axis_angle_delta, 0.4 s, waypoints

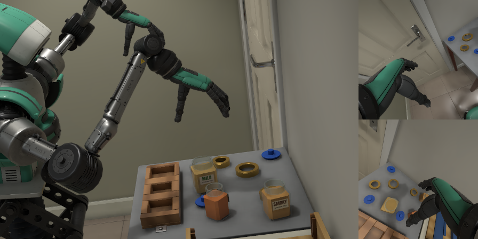R 549 -277 1138, 0 0 -100, 100 0 0, 96, tips 15 -12 123, 21 106 124, 4 106 125, -13 107 122, -28 104 102. L 426 174 1219, 0 -1 -100, -100 0 0, 96, tips 15 12 123, 21 -106 124, 4 -106 125, -13 -107 122, -28 -104 102. Base. Camera 458 -1560 1623, 3 93 -36, 99 -8 -14

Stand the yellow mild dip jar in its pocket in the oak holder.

right position: -0.1 -0.4 0.0; rotation: 0.95 -0.31 -0.04 0.3
left position: -0.1 -0.5 0.1; rotation: 0.95 -0.32 -0.05 0.3
base: 0.6 2.7 0.0
